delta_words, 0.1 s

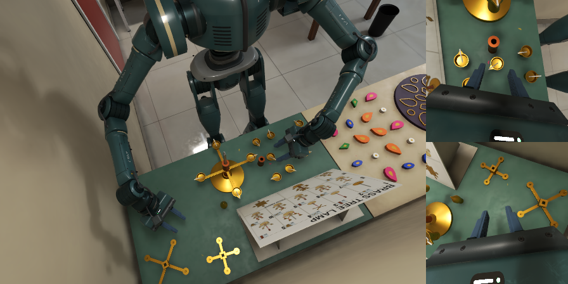R -194 803 101, 50 81 -30, -52 0 -85, 37. L 181 850 368, -54 84 -2, -4 0 100, 50. Base. Camera 913, -8 89 45, 100 9 0

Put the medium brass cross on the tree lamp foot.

R left 26 down 10 near 32 cw 10 L right 0
